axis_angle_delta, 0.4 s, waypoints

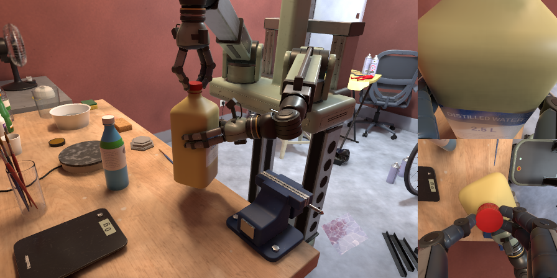R 571 179 348, -1 0 -100, -100 -9 1, 30, tips 0 -22 145, 12 24 146, -12 25 146. L 564 189 211, 48 -84 -26, -87 -50 0, 105, tips 0 62 146, 12 -60 147, -12 -60 147. Camera 982 761 529, -56 -71 -43, -79 62 1

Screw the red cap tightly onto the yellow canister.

right position: -0.1 -0.2 -0.3; rotation: 0.00 0.00 -1.00 51.2; gripper: 1.5; thumb: 0.0 2.2 -0.9; index: 0.0 -1.7 -0.6; middle: 0.0 -1.7 -0.5
left position: 0.0 0.0 0.1; rotation: 0.21 -0.19 -0.96 0.6; gripper: 9.0; thumb: 0.0 -2.4 0.1; index: 0.0 2.2 0.1; middle: 0.0 2.1 0.1
